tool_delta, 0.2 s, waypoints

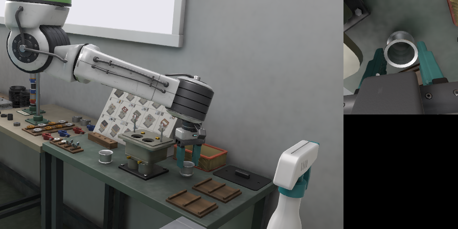R 93 451 1144, 0 100 0, 87 0 49, 51. Base. Camera 1306, 2 24 97, 100 -8 0

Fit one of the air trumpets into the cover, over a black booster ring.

R512496411500500500491 B500500500
